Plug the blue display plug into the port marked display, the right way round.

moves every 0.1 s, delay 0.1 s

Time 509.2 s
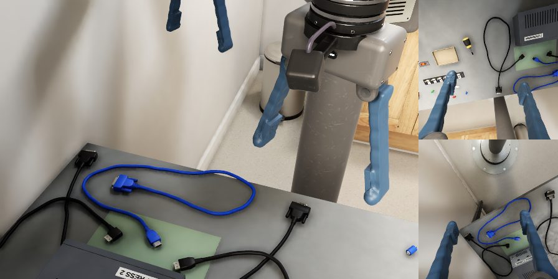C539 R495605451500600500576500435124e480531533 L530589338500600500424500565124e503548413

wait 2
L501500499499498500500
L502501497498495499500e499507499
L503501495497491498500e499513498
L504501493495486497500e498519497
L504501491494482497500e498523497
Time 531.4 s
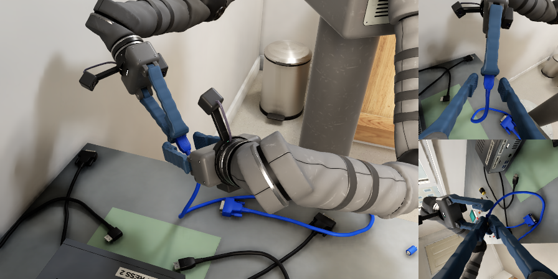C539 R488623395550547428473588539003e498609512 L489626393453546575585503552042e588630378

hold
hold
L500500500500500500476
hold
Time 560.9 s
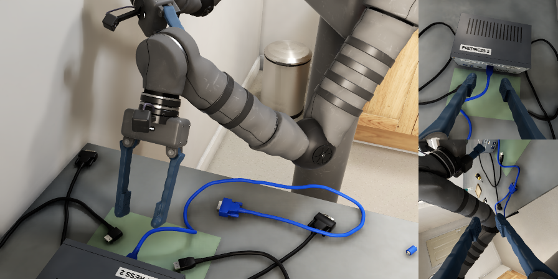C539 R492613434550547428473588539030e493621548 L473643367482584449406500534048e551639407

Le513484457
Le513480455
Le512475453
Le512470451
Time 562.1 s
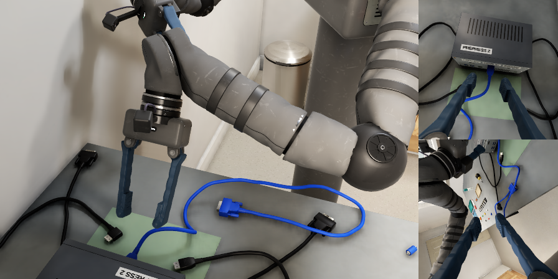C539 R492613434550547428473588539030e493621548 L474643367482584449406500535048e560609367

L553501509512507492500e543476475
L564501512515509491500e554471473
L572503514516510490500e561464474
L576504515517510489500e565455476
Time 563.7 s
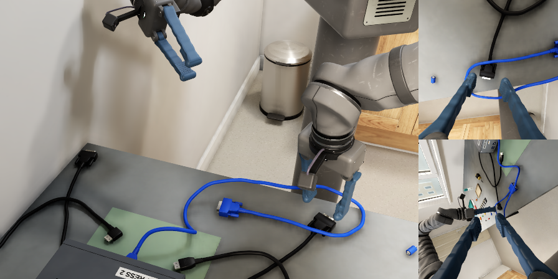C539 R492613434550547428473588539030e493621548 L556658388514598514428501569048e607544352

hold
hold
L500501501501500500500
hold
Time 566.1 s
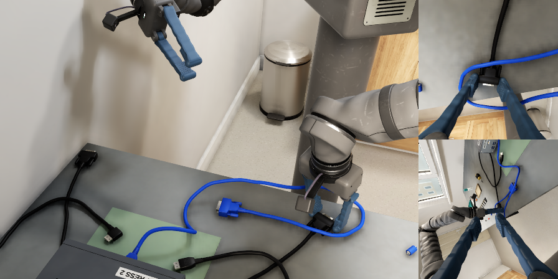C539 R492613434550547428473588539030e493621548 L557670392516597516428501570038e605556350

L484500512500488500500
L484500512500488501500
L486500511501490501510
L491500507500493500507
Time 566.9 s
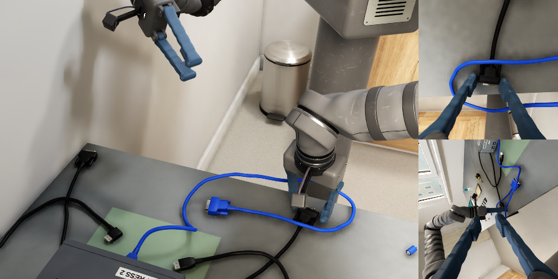C539 R492613434550547428473588539030e493621548 L551670397513597518418500557045e605563349

L500499499
L499492498
L497483496
L495473493
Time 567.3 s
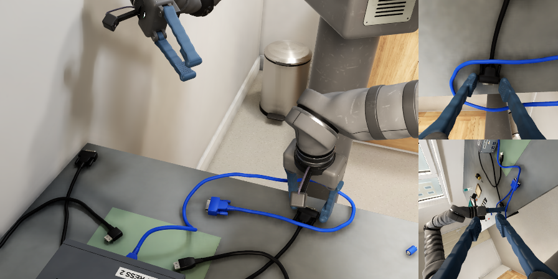C539 R492613434550547428473588539030e493621548 L551668396513597518418500557045e604563349

L493465490
L490460486
L490458485501500500500
L489460484
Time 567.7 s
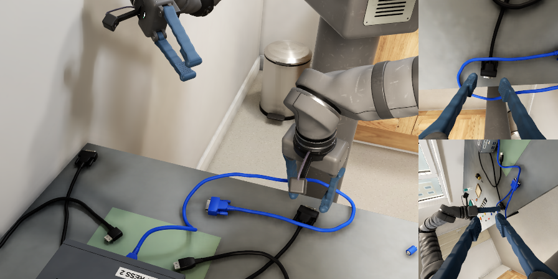C539 R492613434550547428473588539030e493621548 L548655392513598518418500557045e606551350

L489464485
L490470486
L492476488e504490503
L495484492
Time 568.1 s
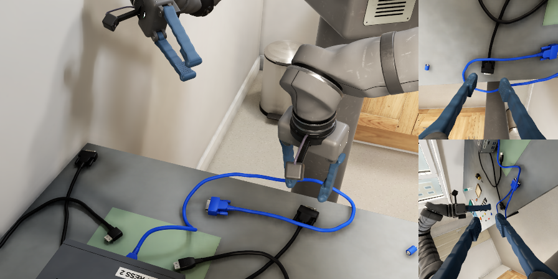C539 R492613434550547428473588539030e493621548 L544644387513597519418500557045e607544352

hold
hold
hold
hold
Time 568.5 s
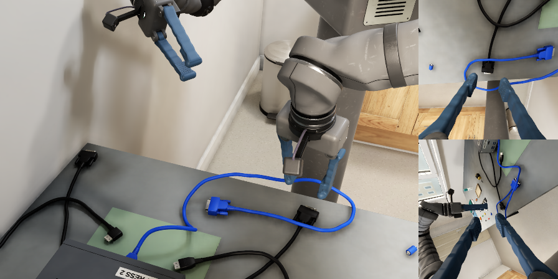C539 R492613434550547428473588539030e493621548 L544642386513597519418500557045e608543352

hold
hold
hold
hold
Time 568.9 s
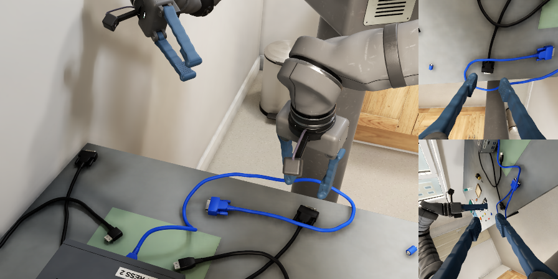C539 R492613434550547428473588539030e493621548 L544642386513597519418500557045e608544352

hold
hold
hold
hold
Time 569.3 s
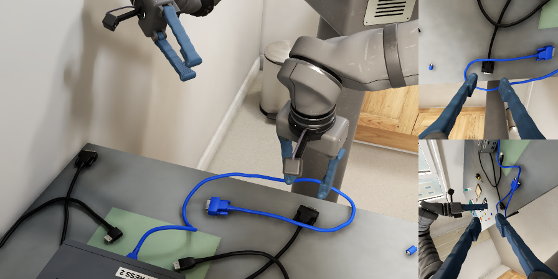C539 R492613434550547428473588539030e493621548 L544642386513597519418500557045e608544352

done
